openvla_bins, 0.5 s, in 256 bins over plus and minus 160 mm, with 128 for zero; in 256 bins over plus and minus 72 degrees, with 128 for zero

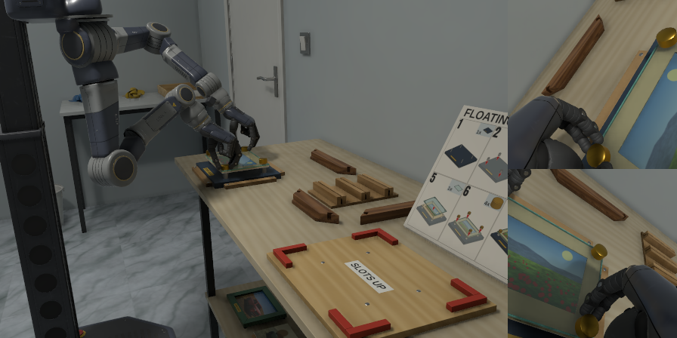R -88 -14 1478, 5 96 28, 99 -8 11, 19, tips 7 30 124, 25 63 126, 7 66 126, -10 41 57, -22 40 52. L -34 -77 1681, 4 96 29, -99 -1 16, 20, tips 21 -31 123, 24 -67 125, 5 -65 125, -9 -42 56, -22 -42 51. Base. Camera 463, -5 -96 -28

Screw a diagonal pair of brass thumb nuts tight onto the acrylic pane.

128 128 127 125 59 108 73 128 125 127 128 132 128 128 130 128 128 128 128 128 128 128 130 127 127 124 46 103 53 129 127 128 128 128 128 128 128 128 128 128 128 128 128 128 128 128 128
